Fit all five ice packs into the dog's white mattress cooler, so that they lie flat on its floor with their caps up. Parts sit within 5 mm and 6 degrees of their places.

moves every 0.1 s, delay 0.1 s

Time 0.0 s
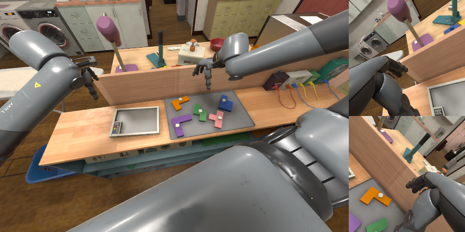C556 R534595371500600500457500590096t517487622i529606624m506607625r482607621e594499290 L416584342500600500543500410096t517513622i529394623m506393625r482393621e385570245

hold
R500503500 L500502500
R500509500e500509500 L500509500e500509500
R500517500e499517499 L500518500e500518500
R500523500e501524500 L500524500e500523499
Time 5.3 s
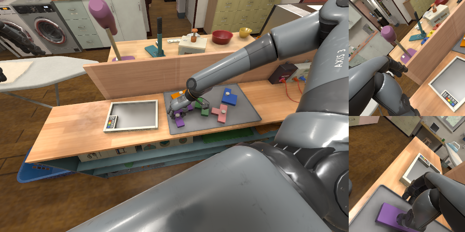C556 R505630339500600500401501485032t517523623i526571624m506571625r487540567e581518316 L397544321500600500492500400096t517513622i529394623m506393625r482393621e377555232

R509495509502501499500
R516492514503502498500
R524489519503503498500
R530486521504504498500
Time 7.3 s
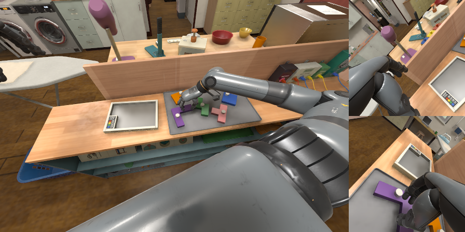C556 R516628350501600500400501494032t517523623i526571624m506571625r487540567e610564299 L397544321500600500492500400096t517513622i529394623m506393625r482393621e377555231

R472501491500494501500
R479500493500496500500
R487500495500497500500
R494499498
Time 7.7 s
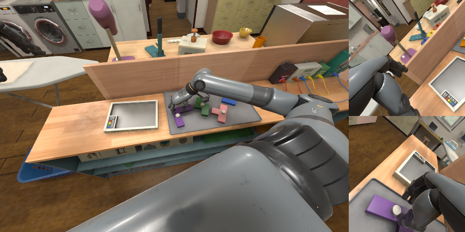C556 R505629346501600500401501486032t517523623i526571624m506571625r487540567e603572305 L397544321500600500492500400096t517513622i529394623m506393625r482393621e377555231

hold
hold
hold
R500505500
R501511499
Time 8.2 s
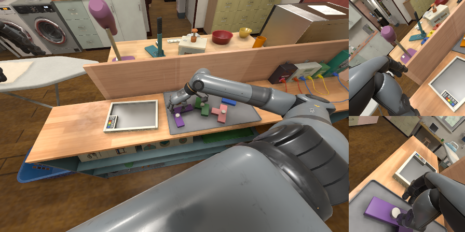C556 R504629346500600500401500485032t517523623i526571624m506571625r487540567e602573305 L397544321500600500492500400096t517513622i529394623m506393625r482393621e377555232

R501517499
R501521500501501500500t500503500i500498500m500497500
R501518500t500506500i500496500m500495500
R500513499500500500500i500496500m500495500
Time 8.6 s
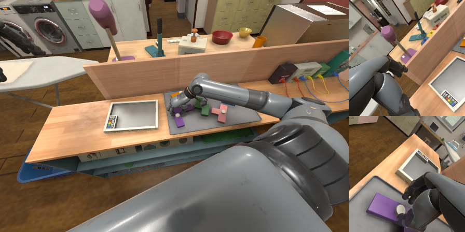C556 R504636346500600500401500486031t517523623i526570624m506570625r487540567e602576304 L397544321500600500492500400096t517513622i529394623m506393625r482393621e377555231

R500507499t500504500i500496500m500495500
Rt500501500i500496500m500495500
R500500500t500498500i500496500m500494500
Ri500495500m500500499
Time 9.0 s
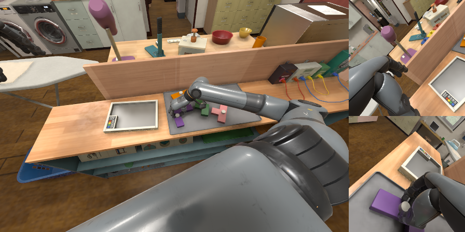C556 R505639346500600500401500486020t517528624i525565625m506564625r487540567e601577304 L397544321500600500492500400096t517513622i529394623m506393625r482393621e377555231

Ri500495500m500501499
Ri500497500
Rt501514497i500495498m500492498r500500499
R500499500t502523493i499491496m500488496r500500497
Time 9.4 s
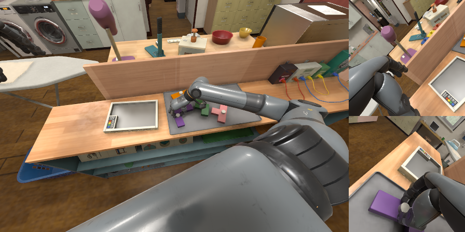C556 R504639346500600500401500486021t517525624i525561625m506564624r487540567e601577304 L397544321500600500492500400096t517513622i529394623m506393625r482393621e377555232

R500495500
R500489500t503524492i499489496m500489495r500500497
R500482500t503525492i499488496m500488495r500500497
R500477500r500500497
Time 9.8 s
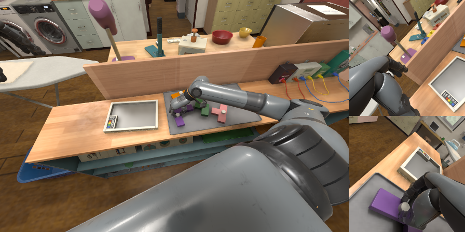C556 R505637346500600500401500486016t517529623i525561624m506561624r487540564e602576304 L397544321500600500492500400096t517513622i529394623m506393625r482393621e377555231

R500479500r500500497
R500485500t503527489i499486495m500486493r500500497
R500492499t504530487i499484494m500484492
Rt504534485i499483493m500482491r500501498
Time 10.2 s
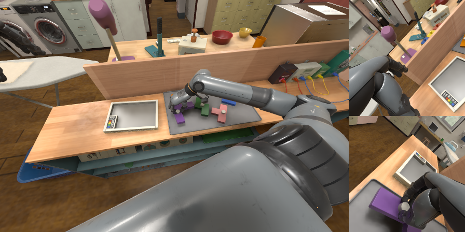C556 R505629346500600500401500486016t517529623i525561624m506561625r487540560e603573305 L397544321500600500492500400096t517513622i529394623m506393625r482393621e377555232

Rr500501498
Rt504533486i499482493
R500499501r500501499
R498495502500503500500
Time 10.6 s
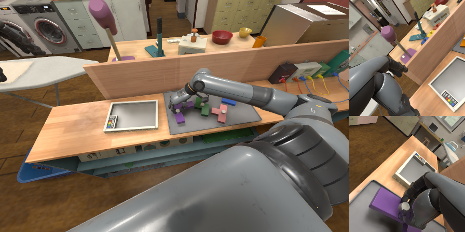C556 R505628346500600500401500486015t517530623i525561624m506561624r487541557e603572305 L397544321500600500492500400096t517513622i529394623m506393625r482393621e377555231

R496490504500507500500
R494490508501511499500
R492492511501515499500
R490494513500517499500
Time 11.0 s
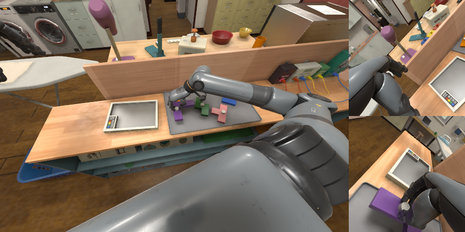C556 R502625349501600500400501499015t517530623i525561624m506561624r487542557e603572305 L397544321500600500492500400096t517513622i529394623m506393625r482393621e377555231

R489496514500518499500
R488498514501518499500
R487498515501518499500
R487499515501518499500
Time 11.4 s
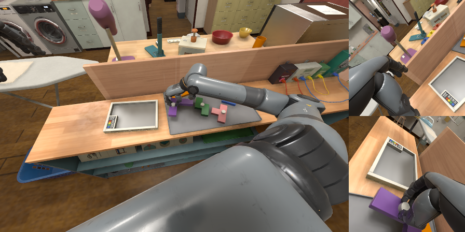C556 R497624355503600500403503526015t517530623i525561624m506561624r487542557e599575307 L397544321500600500492500400096t517513622i529394623m506393625r482393621e377555231

R485499516501518499500
R483499517501518499500
R482499518501518499500
R479499519501518499500
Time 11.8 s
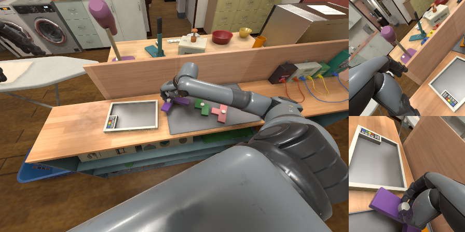C556 R490624362504600500414504552015t517530623i525561624m506561624r487542557e592582311 L397544321500600500492500400096t517513622i529394623m506393625r482393621e377555231

R474499521501518499500
R467500522502518499500
R462500521502518499500
R460499515501518499500
